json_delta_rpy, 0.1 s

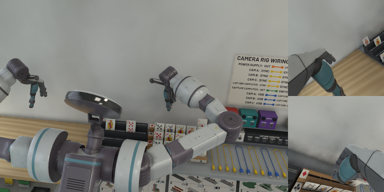R 749 -263 226, -14 -7 -99, 98 -16 -13, 3, tips 21 41 153, 24 75 155, 9 54 92. L 490 450 305, 0 0 -100, -100 0 0, 119, tips 21 14 152, 30 -130 154, 6 -130 154. Camera -953 -417 1117, 88 16 -44, 20 -98 4

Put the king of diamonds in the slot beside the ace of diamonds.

{"right": {"position": {"x": -4.6, "y": 23.7, "z": -1.5}, "rotation": {"roll": -0.3, "pitch": -0.4, "yaw": -0.1}}, "left": {"position": {"x": 0.0, "y": -0.1, "z": 0.0}}}
